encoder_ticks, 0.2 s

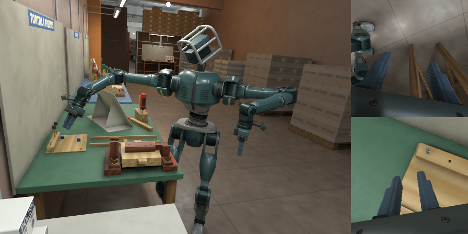R joints 104 77 -118 76 -96 45 23, 536 -596 939, 52 -17 -84, -33 -94 -1, 24. L joints 109 69 -117 116 -88 78 133, 396 315 937, 1 -1 -100, 100 -4 1, 56. Torso joints 394. Base. Camera 1474 273 1387, -92 -26 -29, -29 95 8
3230,2926,704,2915,959,2559,2314,24,3286,2836,720,3372,1043,2938,3560,56,394,0,0,2048

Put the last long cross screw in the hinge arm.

3181,2879,685,2793,1030,2494,2276,24,3288,2835,721,3372,1045,2940,3560,56,392,0,0,2048
